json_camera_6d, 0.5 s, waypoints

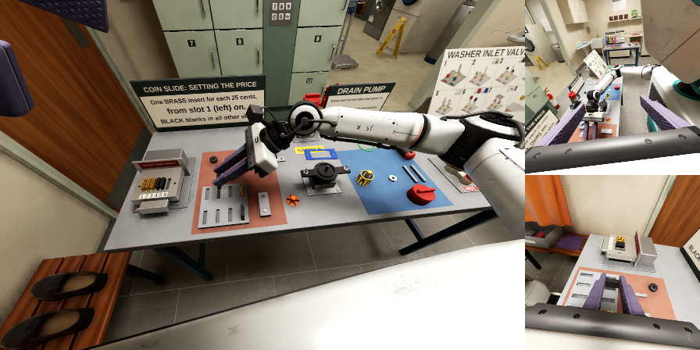R -115 3 467, -77 46 43, -12 -78 62, 31. L -120 -85 99, 85 7 52, 31 73 -61, 128. Base. Head -13 52. Camera 452, 0 -62 -78
{"right": {"position": [-0.115, 0.003, 0.467], "rotation": [-0.621, -0.429, -0.656, -0.118, -0.776, 0.620], "gripper": 0.031}, "left": {"position": [-0.120, -0.085, 0.099], "rotation": [0.420, -0.681, -0.600, 0.310, 0.729, -0.610], "gripper": 0.128}, "base": [0.000, 0.000, 0.000], "head": [-0.221, 0.900]}

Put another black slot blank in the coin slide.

{"right": {"position": [-0.243, -0.017, 0.442], "rotation": [-0.622, -0.428, -0.656, -0.118, -0.777, 0.619], "gripper": 0.000}, "left": {"position": [-0.120, -0.085, 0.099], "rotation": [0.420, -0.681, -0.600, 0.310, 0.729, -0.610], "gripper": 0.128}, "base": [0.000, 0.000, 0.000], "head": [-0.222, 0.900]}
